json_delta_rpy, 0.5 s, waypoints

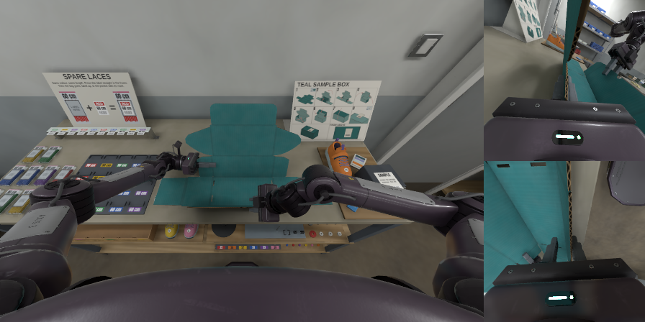R 363 -40 935, 29 43 -85, -95 0 -32, 26. L 555 125 924, -2 -100 -5, -94 0 34, 2. Base. Head 0 52. Camera 131 0 1494, 61 0 -79, 0 -100 0

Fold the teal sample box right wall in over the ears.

{"right": {"position": {"x": -0.7, "y": -103.2, "z": -2.7}, "rotation": {"roll": -17.3, "pitch": -2.4, "yaw": -5.9}}, "left": {"position": {"x": -0.2, "y": -0.1, "z": -0.1}, "rotation": {"roll": 0.0, "pitch": -0.1, "yaw": -0.2}, "grip": 0.00}, "base": {"forward": -0.1, "left": -0.1, "turn_left": 0.0}}
